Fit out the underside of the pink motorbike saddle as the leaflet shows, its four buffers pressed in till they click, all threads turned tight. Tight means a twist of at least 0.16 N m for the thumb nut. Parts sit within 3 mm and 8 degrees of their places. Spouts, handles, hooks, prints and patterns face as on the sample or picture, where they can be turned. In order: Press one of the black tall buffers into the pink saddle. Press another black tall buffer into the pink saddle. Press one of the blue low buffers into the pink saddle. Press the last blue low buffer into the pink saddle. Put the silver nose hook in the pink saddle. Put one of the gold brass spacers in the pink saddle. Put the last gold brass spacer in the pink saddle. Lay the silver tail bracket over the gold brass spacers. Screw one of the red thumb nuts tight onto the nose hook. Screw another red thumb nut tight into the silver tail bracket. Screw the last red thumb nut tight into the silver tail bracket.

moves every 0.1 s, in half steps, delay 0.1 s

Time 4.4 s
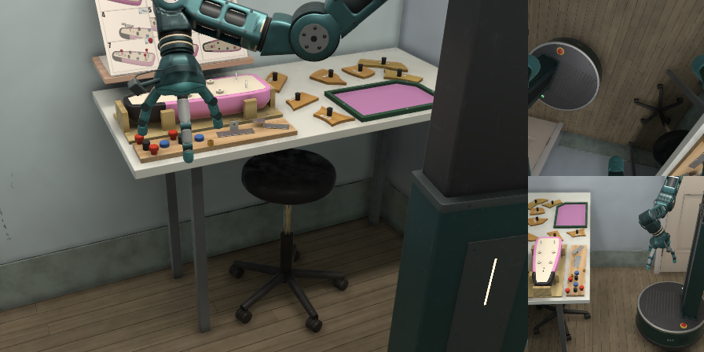C530 R459624511500600500477500597148t500416653i573542653m427542653e520577522

hold
R500506500
R500520500e500518500
R500536500e500536500
R500544500e500546500
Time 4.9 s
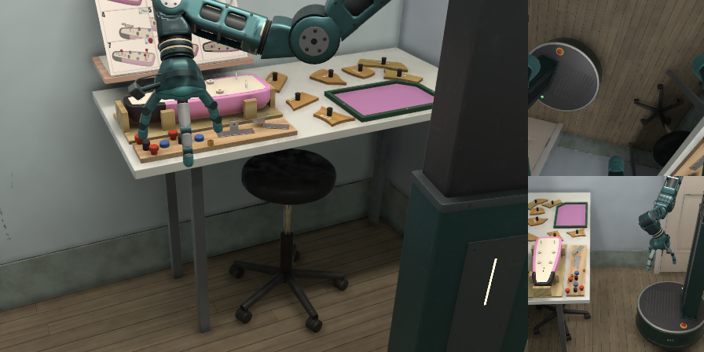C530 R459627511500600500477500597148t500416653i573542653m427542653e520578522

R500544500e500544500
R500538500e500542500
R500524500e500530500
hold
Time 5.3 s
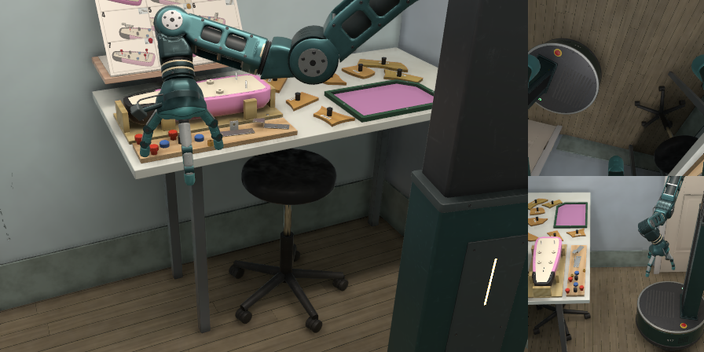C530 R459636511500600500477500597148t500416653i573542653m427542653e520588522

hold
hold
hold
hold
B502500503
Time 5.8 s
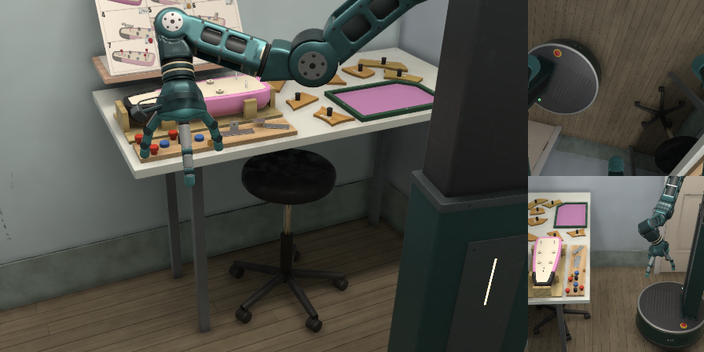C530 R459636511500600500477500597148t500416653i573542653m427542653e520589522

B506500510
B511500519
B515500527
B519501534
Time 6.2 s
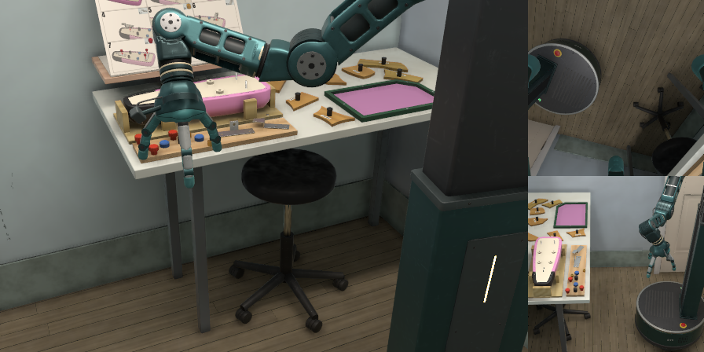C530 R458636510500600500475500597148t500416653i573542653m427542653e519589523

R500500500 B523501542
B527501547
B531501553
B535502560
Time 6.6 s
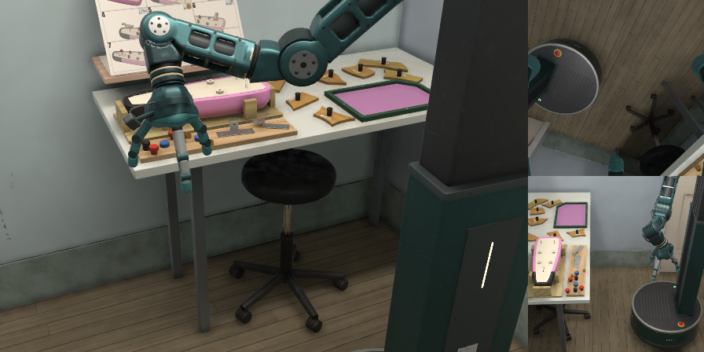C530 R455636504500600500463500593148t500416653i573542653m427542653e513589524

B538502566
R498502501 B540503570
B542503573
B545503576
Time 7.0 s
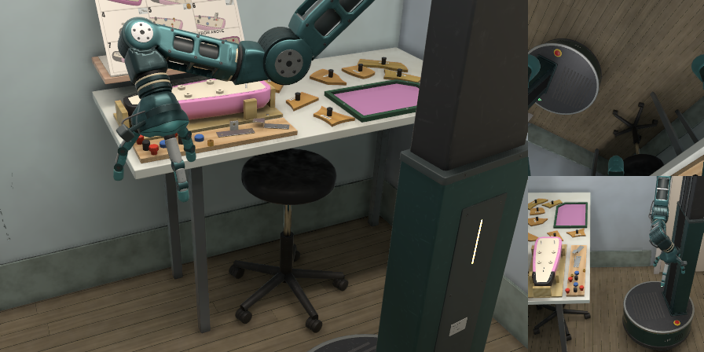C530 R451636494500600500446500584148t500416653i573542653m427542653e504589525

R499500498 B546503578
B547504582
B548504584
B548504582
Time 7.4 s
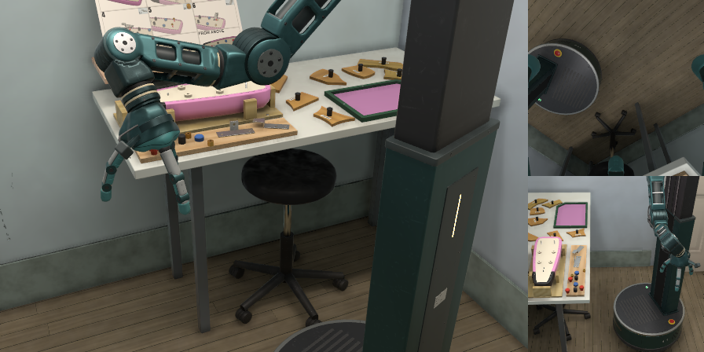C530 R449636481500600500427500569148t500416653i573542653m427542653e493589524

B547504581
B547504581
B546504579
B545504576
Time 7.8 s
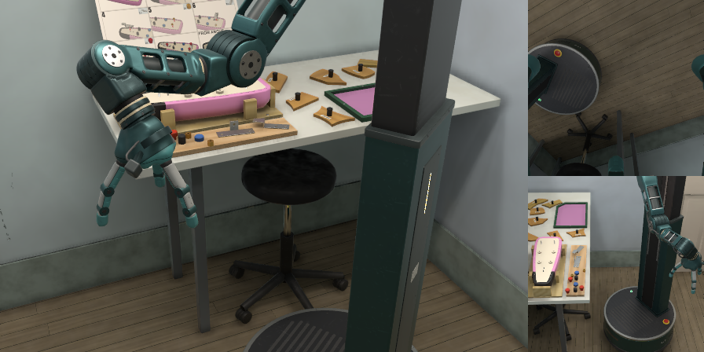C530 R450636467500600500413500548148t500416653i573542653m427542653e483589520

B543504573
B541503568
B538503564
B535503559
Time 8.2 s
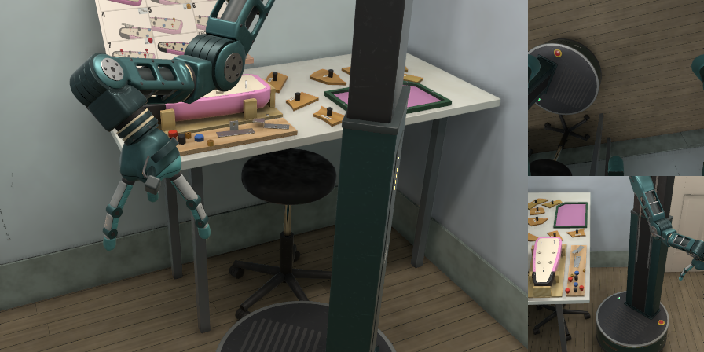C530 R454636456500600500404500528148t500416653i573542653m427542653e474589514

B531503554
B527502546
R500500500 B523502539
B520502533
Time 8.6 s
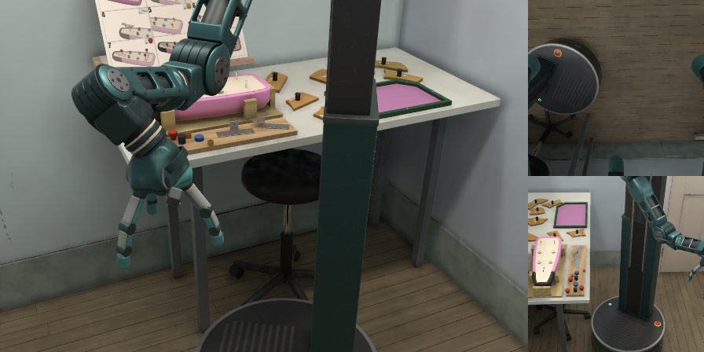C530 R459636447500600500401500511148t500416653i573542653m427542653e468589509

B516501526
B511501517
R499498503 B507501511
hold
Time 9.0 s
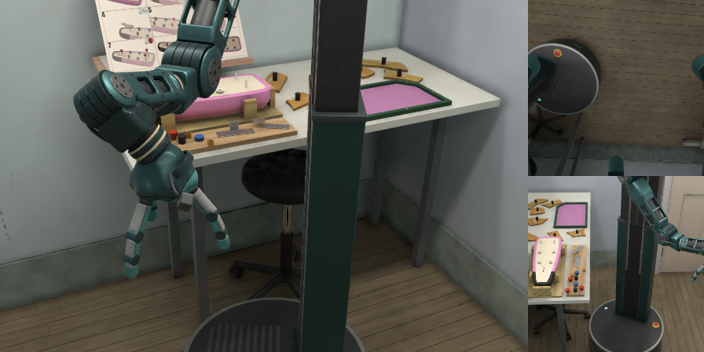C530 R461636444500600500400500503148t500416653i573542653m427542653e465589506

hold
hold
hold
hold
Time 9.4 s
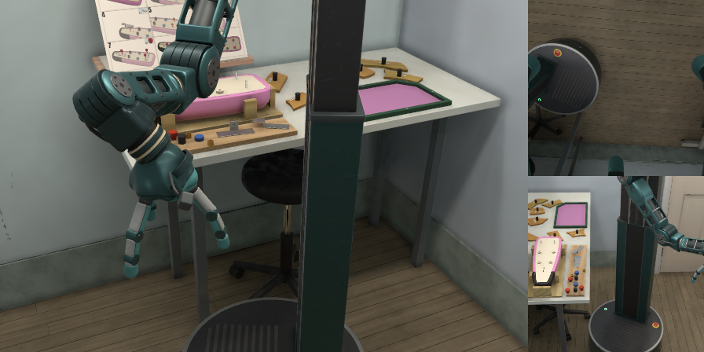C530 R461636444500600500400500502148t500416653i573542653m427542653e465589506

hold
hold
R500500500
hold
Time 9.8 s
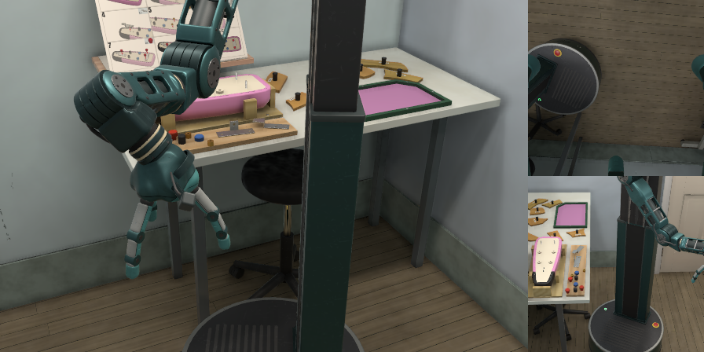C530 R461636444500600500400500502148t500416653i573542653m427542653e465589505

hold
R509508513501514502500t500503500i497498500m503498500 B500500500
R517518530502530504500t500509500i493496500m507496500
R515520544497532508500t500512500i490494500m510494500
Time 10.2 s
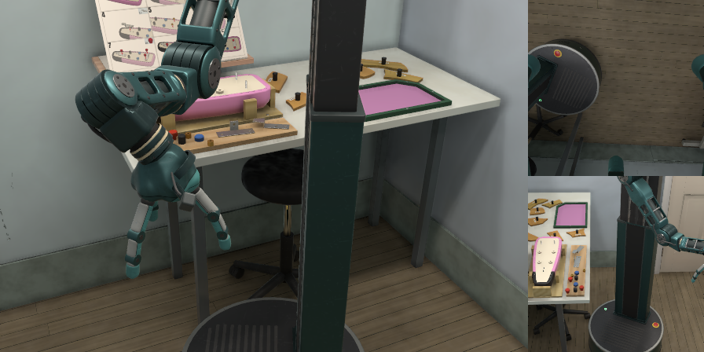C530 R462637444500600500400499506148t500416653i572542653m428542653e466591507

R503514552491524513500t500510500i490495500m509495500
R480510568482512522500t500508500i491495500m509495500
R456506582478502533500t500505500i491495500m509495500
R444504590476494538500t500505500i491495500m509495500
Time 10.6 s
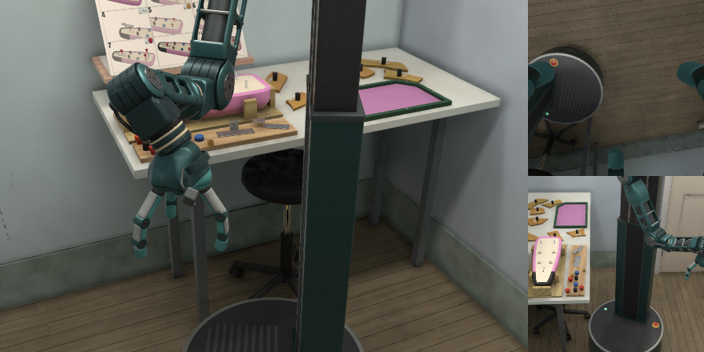C530 R462640456489599494403491524124t500430653i560535653m439535653e471603522

R442502591478488537500t500506500i491495500m509495500
R442502591483484537500t500507500i491495500m509495500
R442502591487482537500t500508500i490494500m510494500
R444504590493480535500t500508500i490494500m510494500
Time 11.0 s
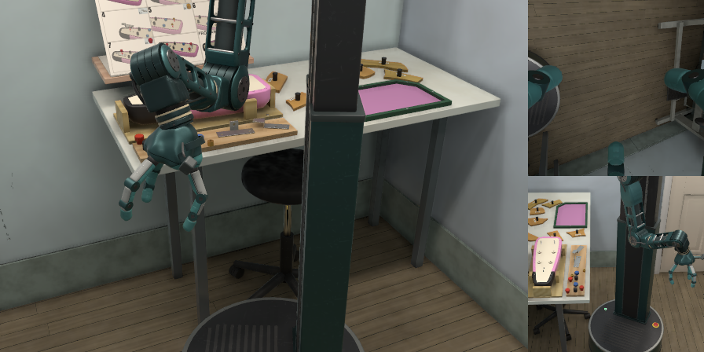C530 R449640475464590476407468520102t500437653i550529653m450529653e478612546

R444504590496480533500t500508500i490494500m510494500
R445504592500478531500t500508500i490494500m510494500
R447504591506476530500t500508500i489494500m511494500
R450504594510474529500t500510500i489494500m511494500
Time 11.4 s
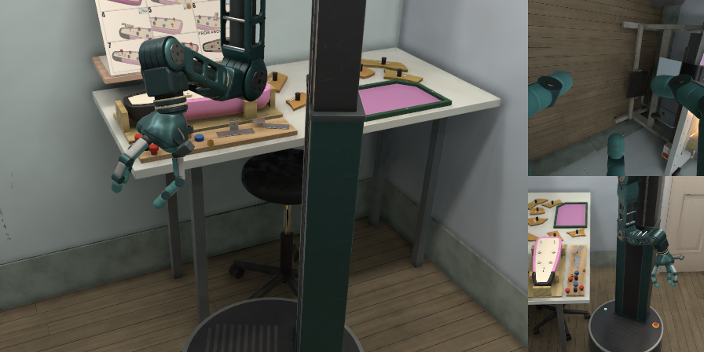C530 R436641494448578465416447507078t500447653i538522653m462522653e487614564

R452504597513474527500t500512500i489494500m511494500
R457504599519474524500t500512500i490494500m511494500
R462504599522474523500t500513500i495497500m505497500
R467504601525474519500t500513499i496497499m504497499
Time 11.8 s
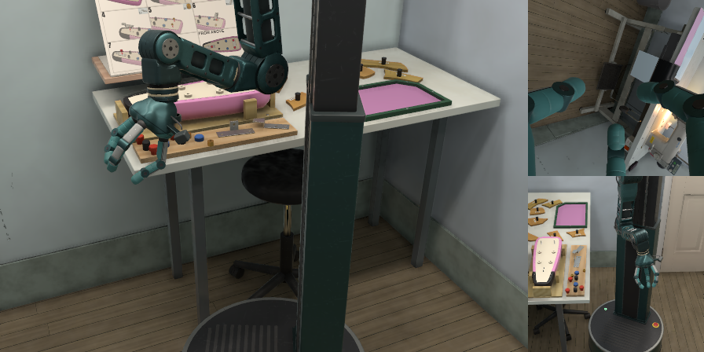C530 R426641515441570461428432486050t500460653i526515653m474515653e498612571

R472504603528472515500t500504499m503498499
R480504605530472512500t500508497i487492495m513492495
R488502606531474509500t500502500i499499500m501500500
R495502607529476506500t500503501
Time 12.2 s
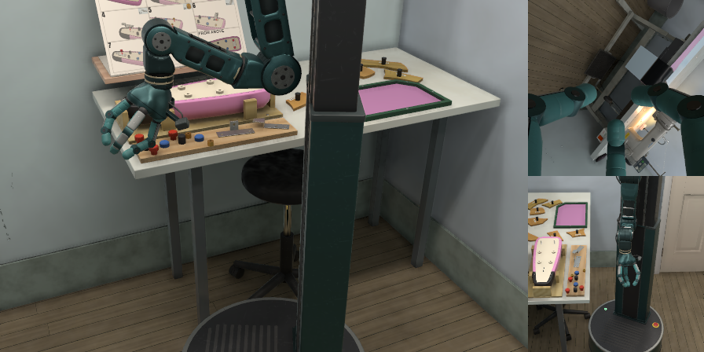C530 R420642537441571461443429459034t500470652i520512652m480511652e505611566

R503502606529478499500t500501501
R510502607529480495500t500506498i493496497m507496497
R516502606528482493500t500502500i501501500m499501500
R523502605526484489500i502501501
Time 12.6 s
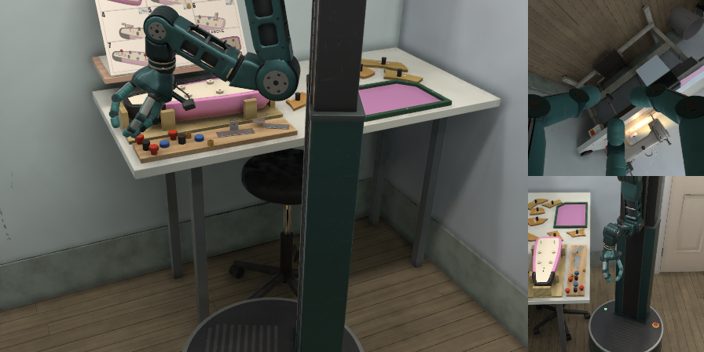C530 R422642560447578466452440436031t500475652i519511652m480511652e504612559

R528500602524488486500m495503502
R531500600521492483500
R536502600519496480500
R541502598516500479500
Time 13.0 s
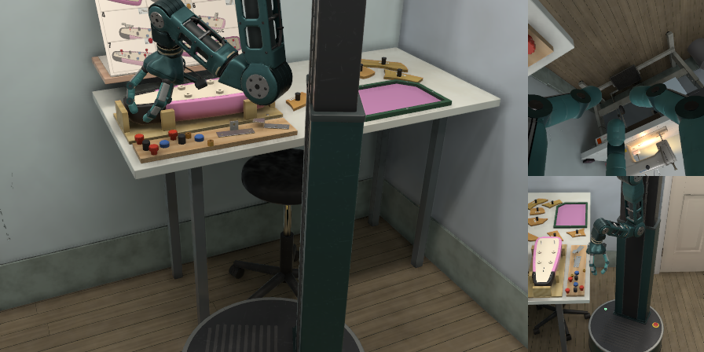C530 R428642582458587475455456422033t500475652i521512653m479512652e497613556

R545500596515502477500
R549500594513508476500
R550502593512512474500
R552502593512516474500
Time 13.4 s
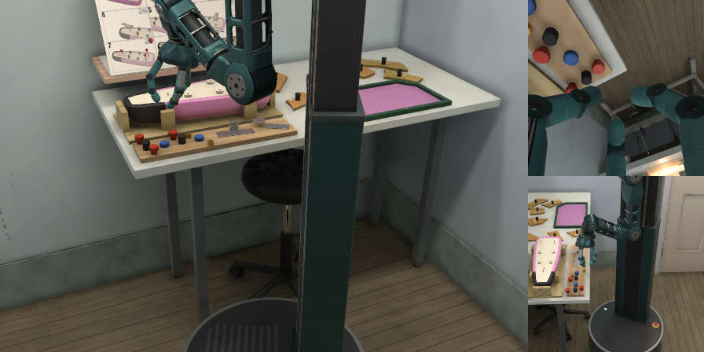C530 R439643603473595485448472420033t500475652i521512653m479512652e489614558

R554500592512520474500
R555500589510524475500
R554500583510526475500
R543500566508524480500
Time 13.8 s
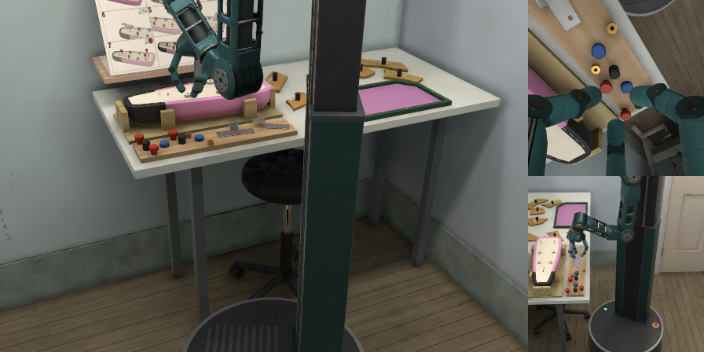C530 R452643622490599494433489427033t500475652i521512653m479512652e482614566

R527500547507518488500
R512500525505510493500
hold
hold
